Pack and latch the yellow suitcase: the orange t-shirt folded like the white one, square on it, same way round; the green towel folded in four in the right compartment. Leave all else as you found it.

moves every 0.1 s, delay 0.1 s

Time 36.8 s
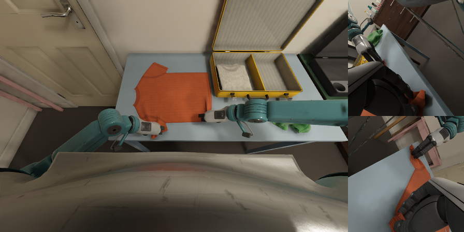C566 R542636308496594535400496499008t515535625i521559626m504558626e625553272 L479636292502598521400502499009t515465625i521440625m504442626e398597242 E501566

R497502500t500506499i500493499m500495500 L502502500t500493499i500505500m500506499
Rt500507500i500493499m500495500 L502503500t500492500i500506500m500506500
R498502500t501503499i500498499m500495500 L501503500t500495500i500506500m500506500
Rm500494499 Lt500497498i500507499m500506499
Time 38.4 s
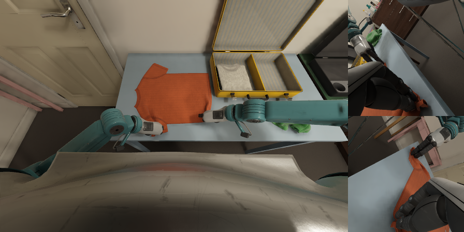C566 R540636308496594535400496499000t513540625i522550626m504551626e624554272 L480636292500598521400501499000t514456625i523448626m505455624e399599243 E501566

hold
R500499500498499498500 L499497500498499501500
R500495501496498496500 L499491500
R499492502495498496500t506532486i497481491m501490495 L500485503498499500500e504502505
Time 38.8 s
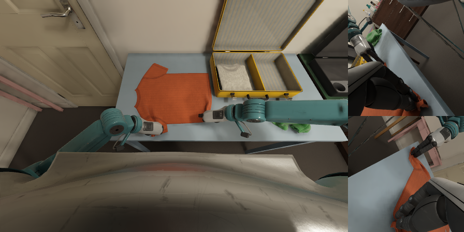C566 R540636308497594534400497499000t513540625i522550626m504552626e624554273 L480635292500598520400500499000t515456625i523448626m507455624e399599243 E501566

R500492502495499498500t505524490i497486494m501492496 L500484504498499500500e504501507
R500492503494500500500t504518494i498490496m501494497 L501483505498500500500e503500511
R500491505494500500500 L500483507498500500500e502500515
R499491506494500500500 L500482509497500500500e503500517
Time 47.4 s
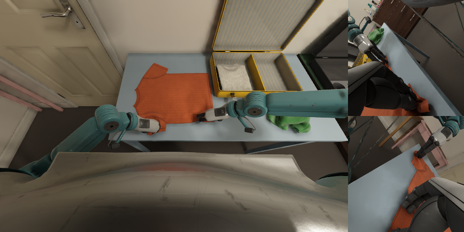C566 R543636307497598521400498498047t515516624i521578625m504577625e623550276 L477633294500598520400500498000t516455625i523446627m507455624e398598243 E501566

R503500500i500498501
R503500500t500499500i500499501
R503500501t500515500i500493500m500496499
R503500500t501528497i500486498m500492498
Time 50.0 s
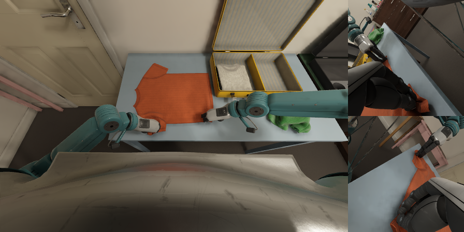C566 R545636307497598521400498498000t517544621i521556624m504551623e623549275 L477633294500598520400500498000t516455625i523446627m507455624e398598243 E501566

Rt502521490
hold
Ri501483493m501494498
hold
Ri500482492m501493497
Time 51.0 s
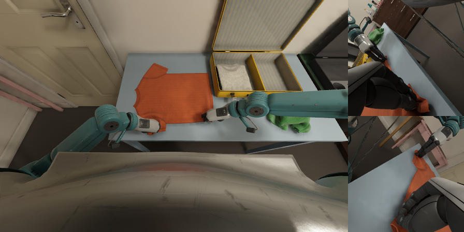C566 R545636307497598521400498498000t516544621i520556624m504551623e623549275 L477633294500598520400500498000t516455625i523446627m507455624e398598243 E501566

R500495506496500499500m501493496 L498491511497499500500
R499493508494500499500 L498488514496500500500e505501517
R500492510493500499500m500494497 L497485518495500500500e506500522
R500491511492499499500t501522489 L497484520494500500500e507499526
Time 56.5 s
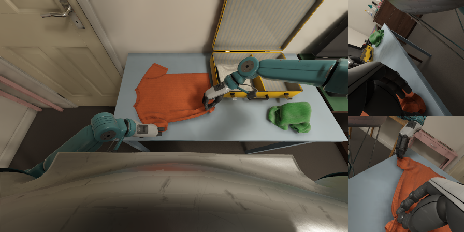C566 R544628320500598480400499498000t516547622i523556626m504542621e612548289 L476632290501597526400501497039t515480624i521427625m504426625e396596237 E501566

Rt502519490i497480491m501499500 L500502500
Rt501515493i497483493m500501501 L500504500
Rt502512495i500485494m500502501 L500506500
Rt502509496i501486495 L500506500
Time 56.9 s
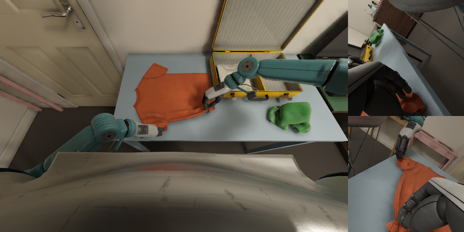C566 R544628320500598480400500498000t515547622i520557626m504543621e612548289 L476633290501597526400501497039t515480624i521427625m504426625e395596237 E501566

Rt501508497i499487496m500502502 L500506499
Rt500507498i498488496m500502502 L500506499
Rt501506498
hold
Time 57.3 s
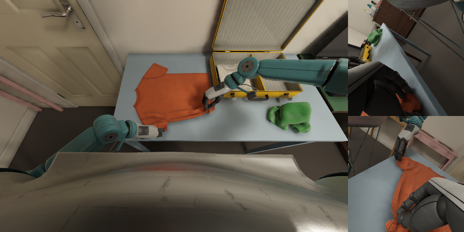C566 R544628320500598480400500498000t516547623i521557626m505544622e612548289 L476636290501597526400501498038t515480624i521427625m504426625e396596236 E501566

hold
Lt500495500i500504500m500504500
Rt501505498i499489496 Li500505500m500505500
Lt500495500i500505500m500505500
Lt500495500i500505500m500505500
Lt500496500i500505500m500505500
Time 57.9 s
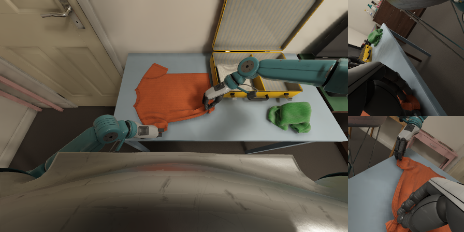C566 R544628320500598480400499498000t516547623i521557626m505544622e612548289 L476636289501597526400502497030t515476624i521430625m504431625e395596236 E501566

Lt500496500i500506500m500505500
Lt500495500i500506500m500505500
Li500506500m500505500
Lt500496500i500507500m500505500
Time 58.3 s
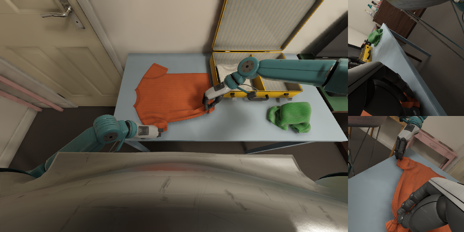C566 R544628320500598480400499498000t516547623i521557626m505544622e612548289 L476636289501597526400502497019t515470625i521435626m504437625e395596236 E501566

Lt500495500i500507499m500505500
Lt500495500i500508499m500505500
Lt500495500i500507499m500505500
Lt500495500i500506500m500505500
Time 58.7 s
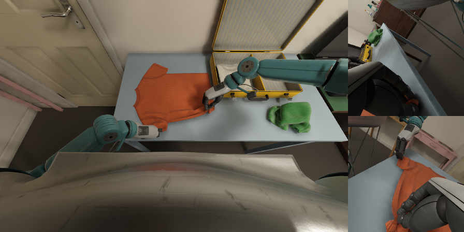C566 R544628320500598480400499498000t516547623i521557626m505544622e612548289 L476636289501597526400502497007t516465625i521443626m504443625e395596236 E501566

Lt499495500i500506500m500505500
Lt499493499i500506499m500506499
Lt500494499i500507498m500507499
Lt500492497i500505498m500503498
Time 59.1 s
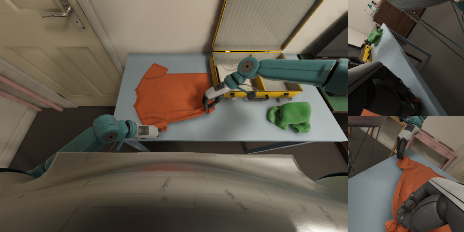C566 R544628320500598480400499498000t516547623i521557626m505544622e612548289 L476636290501597526400502497002t515464626i521447626m504447627e395596236 E501566

Lt500487496i499508497m501504497
Lt501482495i499510497m501506497
hold
Li499510496
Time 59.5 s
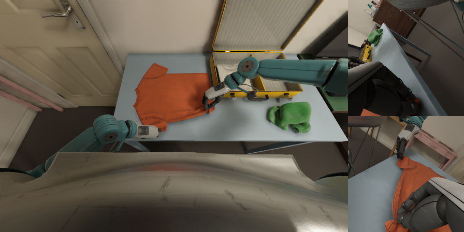C566 R544628320500598480400499498000t516547623i521557626m505544622e612548289 L476636290501597526400502497001t516464626i521448626m504447626e396596236 E501566

hold
Lt501482494i499510496
hold
Lm501508496
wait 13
L500498503499500500500
L499494506497500500500
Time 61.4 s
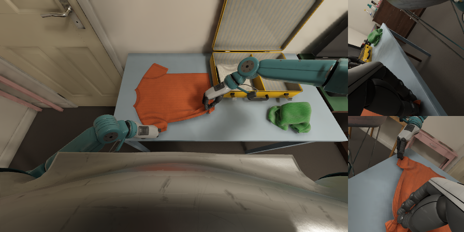C566 R544628320500598480400499498000t516547623i521557626m505544622e612548289 L476636290501597526400501497001t516465626i522450625m504447627e396596236 E501566

L499488511495500500500t500483495i498508497m500507497
L499484515494500500500t500486496i498505498m500506497
L498481519492500500500t500487496
L498480521491500500500
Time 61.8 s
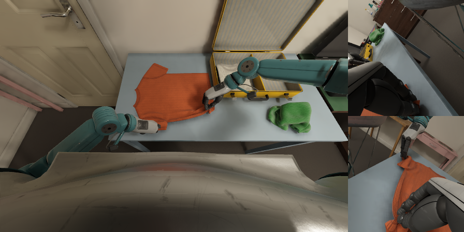C566 R544628320500598480400500498000t516547623i521557626m505544622e612548289 L476632293500598520400501497001t516465626i522450625m504447627e396597243 E501566

L498480523491500500500e510500533
L498480523490500500500e512499533
L498481524489500500500
L498483524489500500500
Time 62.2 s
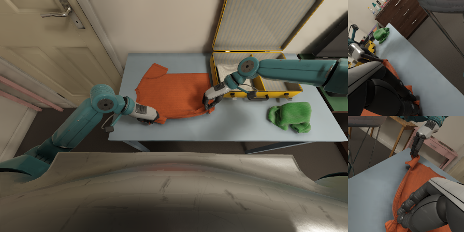C566 R544628320500598480400500498000t516547623i521557626m505544622e612548289 L475623302500600507400500497001t515465626i521450625m504447627e400596256 E501566

L498484525489500500500
L497485525489500500500
L498487523490500500500
L498489519491500500500t500485496i500506498
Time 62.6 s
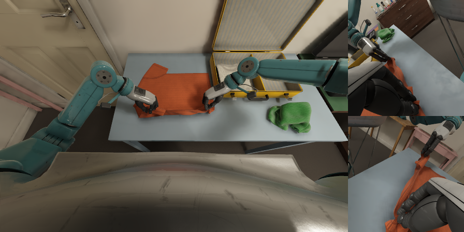C566 R544628320500598480400500498000t516547623i521557626m505544622e612548289 L474617311500600490400500498001t515465626i521450625m504447627e405594270 E501566

L499492515493500500500t501484496
L499495511495500500500t500487497i499505499
hold
hold
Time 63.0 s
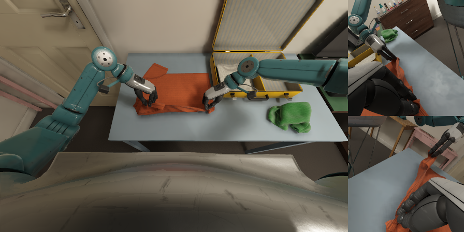C566 R544628320500598480400500498000t516547623i521557626m505544622e612548289 L473613318500598480400500498001t516464626i522449626m504447627e409591278 E501566

hold
hold
hold
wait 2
Re501500501 L500499501e501504501
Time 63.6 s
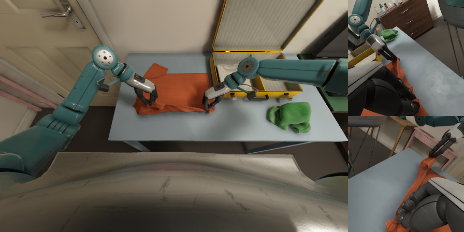C566 R544628320500598480400499498000t516547623i521557626m505544622e612548289 L473613318500598479400500498001t515464626i521448626m504447627e409591278 E501566

R500499500e502501501 Le500506503
Re504504501 Le499509505
Re505505501 L500499500e499510506
Re506507501 Le499512507
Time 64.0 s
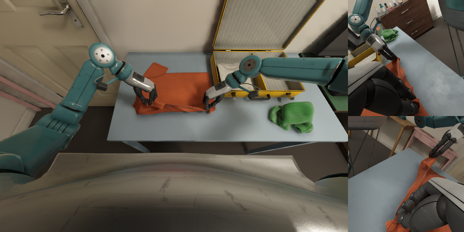C566 R544625319500598480400500498000t516547623i521557626m505544622e613546288 L473610317500598479400500498001t515464626i521448626m504447627e409590278 E501566

Re506508501 Le499513509
Re507510501 Le499515510
Re507510501 Le499516512
Re507511501 L500499500e499517513
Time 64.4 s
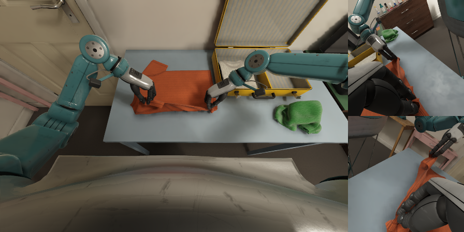C566 R544617316500598480400500498000t516547623i521557626m505544622e616542285 L473602314500598479400500498001t515464626i521448626m504447627e408588279 E501566

Re507512501 Le500517514
Re507512501 Le501517514
Re507513501 Le501516514
Re506513501 Le501516515
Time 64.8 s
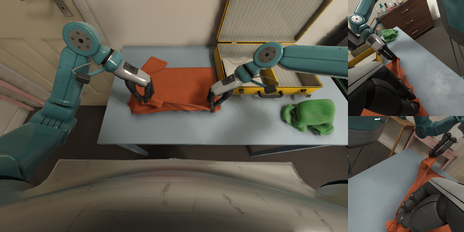C566 R544608312500598480400500498000t516547623i521557626m505544622e619537281 L473593310500598480400500498001t515464626i521448626m504447627e408586280 E501566

Re506513501 L500500500e501516516
Re506514501 Le501516516
Re505514501 Le502514516
R500500500e504512502 L500500500e502512514
